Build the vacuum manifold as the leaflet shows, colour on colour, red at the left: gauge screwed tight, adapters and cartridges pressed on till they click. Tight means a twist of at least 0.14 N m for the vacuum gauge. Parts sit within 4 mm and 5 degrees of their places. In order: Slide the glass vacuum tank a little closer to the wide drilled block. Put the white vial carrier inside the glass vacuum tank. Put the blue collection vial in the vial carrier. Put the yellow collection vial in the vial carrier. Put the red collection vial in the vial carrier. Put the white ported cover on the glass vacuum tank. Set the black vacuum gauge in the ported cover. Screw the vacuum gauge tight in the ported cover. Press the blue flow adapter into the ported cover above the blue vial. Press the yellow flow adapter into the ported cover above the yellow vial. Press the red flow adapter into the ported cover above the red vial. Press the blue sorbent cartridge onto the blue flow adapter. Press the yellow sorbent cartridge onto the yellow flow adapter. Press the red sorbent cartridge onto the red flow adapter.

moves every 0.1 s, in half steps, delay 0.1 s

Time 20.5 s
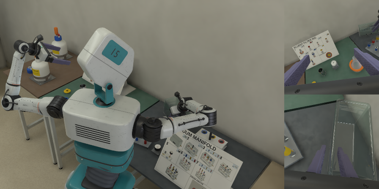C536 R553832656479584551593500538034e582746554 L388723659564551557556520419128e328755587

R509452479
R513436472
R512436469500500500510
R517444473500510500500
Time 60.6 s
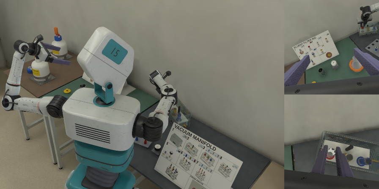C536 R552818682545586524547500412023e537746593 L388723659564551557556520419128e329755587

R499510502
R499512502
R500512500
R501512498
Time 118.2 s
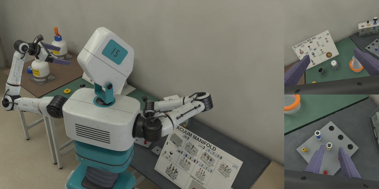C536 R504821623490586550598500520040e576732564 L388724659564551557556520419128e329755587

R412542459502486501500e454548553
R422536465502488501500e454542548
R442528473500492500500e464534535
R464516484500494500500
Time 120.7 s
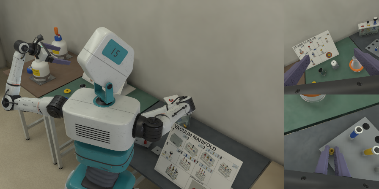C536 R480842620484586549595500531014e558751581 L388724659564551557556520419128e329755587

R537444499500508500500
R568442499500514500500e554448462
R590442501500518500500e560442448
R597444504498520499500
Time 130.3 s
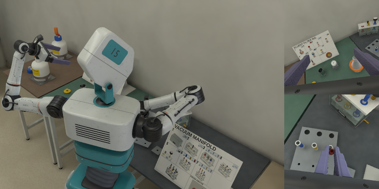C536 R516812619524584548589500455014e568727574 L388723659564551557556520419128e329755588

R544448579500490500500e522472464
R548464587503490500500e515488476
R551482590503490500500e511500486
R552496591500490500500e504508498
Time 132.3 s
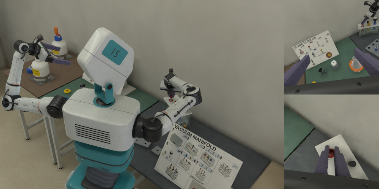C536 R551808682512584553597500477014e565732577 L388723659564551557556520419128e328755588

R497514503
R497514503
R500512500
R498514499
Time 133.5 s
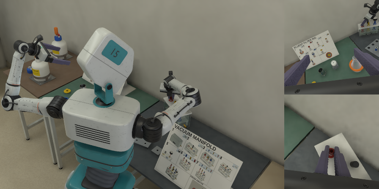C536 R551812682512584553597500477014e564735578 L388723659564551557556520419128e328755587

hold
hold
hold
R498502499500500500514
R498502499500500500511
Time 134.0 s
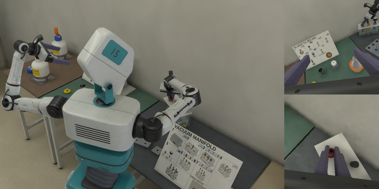C536 R551812682512584553597500477014e564735578 L388723659564551557556520419128e328755588

hold
hold
hold
hold
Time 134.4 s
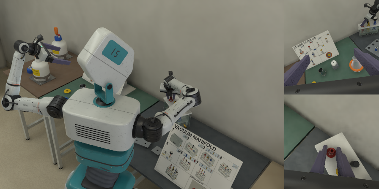C536 R550813682512584553597500477025e564735578 L388723659564551557556520419128e328755588

R500494500
R499478492
R495460481500500500517
R481456466e518460478
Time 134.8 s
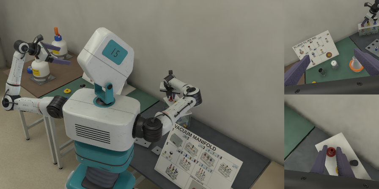C536 R550810681512584553597500477025e565734577 L388724659564551557556520419128e328755588

R464466455500498500500
R444488445500496500500
R430508441500496500500
R424516438500496500500
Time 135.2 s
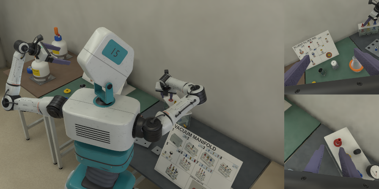C536 R541804670511584554598500479042e569727572 L388723659564551557556520419128e329755588

R422518437500494500500
R424518436500494500500
R424518436500494500500e495500506
R422518437500494500500e486498514
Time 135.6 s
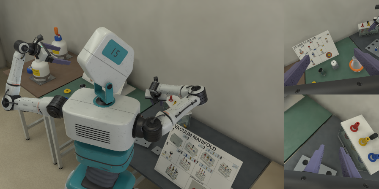C536 R524808657509583555599500483042e570727571 L388723659564551557556520419128e329755588

R421518439500494500500e481506520
R422518437500494500500e478510524
R422518437500494500500e476510527
R422520437500494500500e465512534
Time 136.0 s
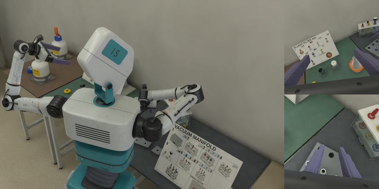C536 R507812643507583556599500487042e566728575 L388723659564551557556520419128e329755588

R424526441500496500500
R436544448502494501500
R452562461502494501500
R472562477500494500500
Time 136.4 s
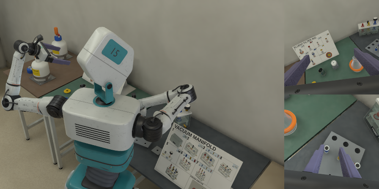C536 R492819631505582557600500491042e558733583 L388724659564551557556520419128e329755588

R488550490e484528510
R497528497e495514503
Re500506500
hold
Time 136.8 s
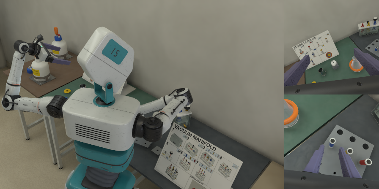C536 R489828629504582557600500493042e555741585 L388723659564551557556520419128e329755588

hold
R501516511
R502532523
R501538527
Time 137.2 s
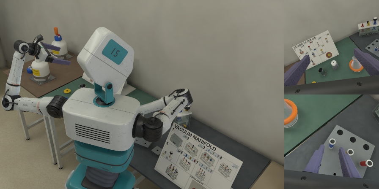C536 R490830630504582557600500493042e555741585 L388723659564551557556520419128e329755588

R500536526
R501530521e492514504
R500524516e492510504
R501512508e496504502
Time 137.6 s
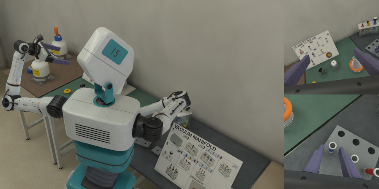C536 R490838635504582557600500493042e553746586 L388723659564551557556520419128e329755588

hold
hold
R500500500500500500460
R500500500501500498460
R500500500500500500460
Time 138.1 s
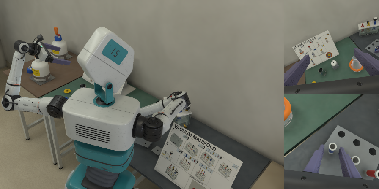C536 R490839636504582557600500493042e552747586 L388723659564551557556520419128e329755588

hold
hold
R500500500500500500479
hold
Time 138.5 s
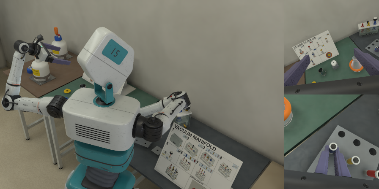C536 R490839636504582557600500493014e552747586 L388723659564551557556520419128e329755588

hold
R500496500
R502480501
R506458502
R526440506500504500500
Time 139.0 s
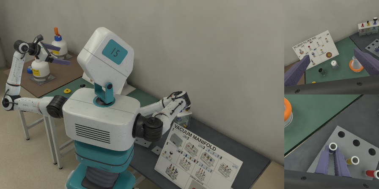C536 R490837636504582557600500493014e553746586 L388724659564551557556520419128e329755588

R550430512500508500500e537444476 Le500502500
R567424516500510500500e545434467
R576424518500512500500
R583432518500512500500
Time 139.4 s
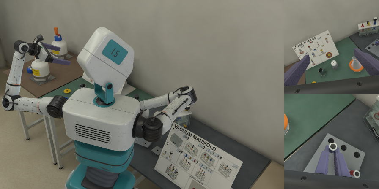C536 R500822638506582557599500489014e560734581 L388724659564551557556520419128e329755588

R592442520500512500500
R596452521500512500500e545466444
R599458524498512499500e537468448
R601462525498512499500e533476450
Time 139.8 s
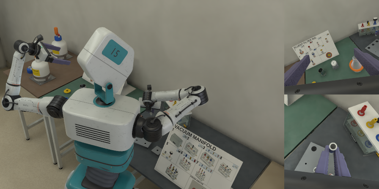C536 R519809643511582556598501480014e571725569 L388723659564551557556520419128e329755588

R604464525500512500500
R605462523501512498500
R603462522501512498500
R602464523501514498500
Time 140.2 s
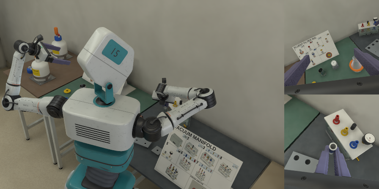C536 R541801648516582554596501471014e579722558 L388723659564551557556520419128e329755588

R596472524500512500500e510492475
R570496518500508500500
R539520509
R516522503
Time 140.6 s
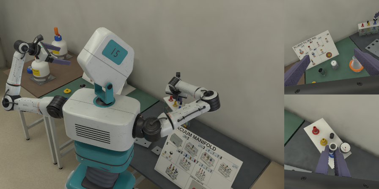C536 R561796652520582553593501464014e581721552 L388724659564551557556520419128e329755588

hold
R500502500500502500500
hold
R500500500
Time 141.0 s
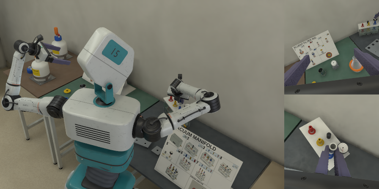C536 R563799653521582553593501463014e582723552 L388723659564551557556520419128e329755588

R500500500
R498506499
R496514499
R496516499
R500514500
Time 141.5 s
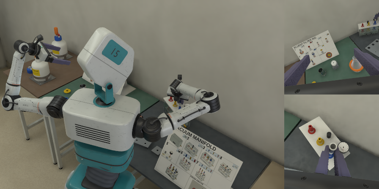C536 R563800653521582553593501462014e582723553 L388723659564551557556520419128e329755588

R500514500500498500500
R500520500
R500524500
R500528500
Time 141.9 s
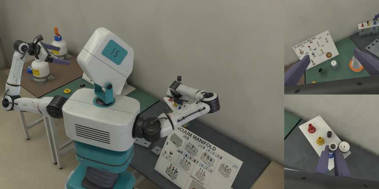C536 R562802653521582554593500463014e582724553 L388723659564551557556520419128e329755588

hold
hold
R501514498496500502500
R501506498
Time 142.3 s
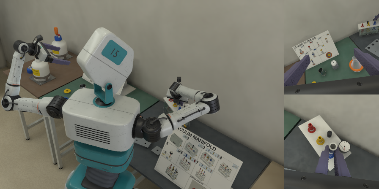C536 R562802653521581554593500463014e582725553 L387723658564551557556520419128e329755588

hold
R500504500
hold
hold
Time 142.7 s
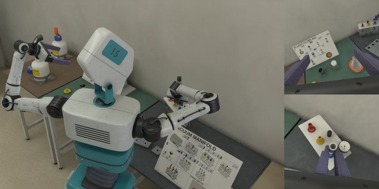C536 R562802653521582553593500463014e582725553 L388723659564551557556520419128e329755588

R500504500500500500514
hold
hold
hold
hold
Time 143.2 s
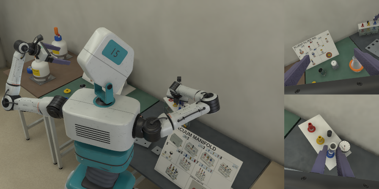C536 R562803653521582553593500463028e582725553 L388723659564551557556520419128e329755588

R500500500
R498488493
R494466485
R487448474500500500514e505474478
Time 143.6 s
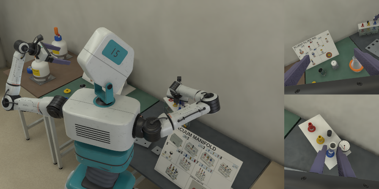C536 R562801652521582553593500463028e582725553 L388723659564551557556520419128e329755588

R480440468e505466471
R459460462499496502500
R429498461497492500500
R409524460497490500500
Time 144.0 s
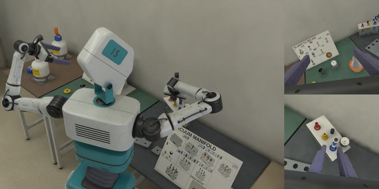C536 R555791644519582553594501465041e583719547 L388723659564551557556520419128e329755588

R403532460497488500500
R403532460500488500500
R403534458500488500500e479500542
R403532458499488502500e474502548
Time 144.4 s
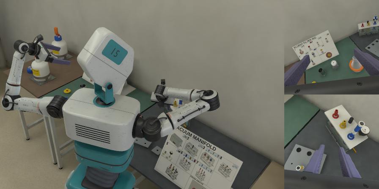C536 R534798635515582554596500473042e581720553 L388723659564551557556520419128e329755588

R403532460497488500500e466504558
R408542461497488500500
R414554464497488500500
R427568469499488502500
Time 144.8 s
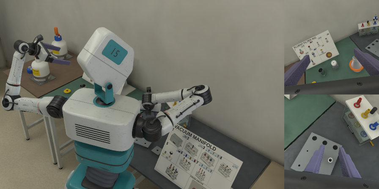C536 R514807627511583554598499482042e574722565 L388724659564551557556520419128e329755588

R445586476499486502500e472554544
R466586485499488502500e478552531
R482570493499490502500
R494544498
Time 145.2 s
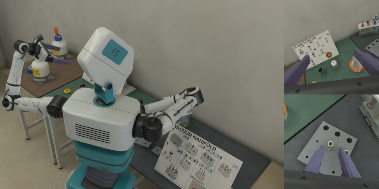C536 R503824622505584554600500491042e566733576 L388723659564551557556520419128e329755588

R498518499
hold
R500500500
hold
R502508507
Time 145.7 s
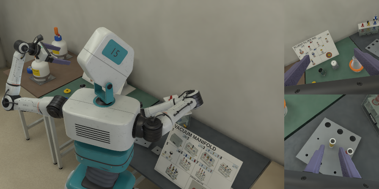C536 R502828622504584554600500492042e566737576 L388723659564551557556520419128e329755588

R502524517
R501536524
R501540524
R500534523500498500500e487516510
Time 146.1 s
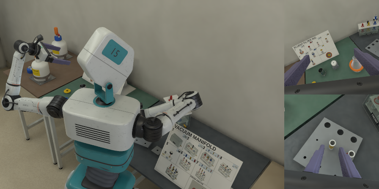C536 R503832625504584554600500492042e565740577 L388723659564551557556520419128e329755588

R501528518
R503518513
hold
hold
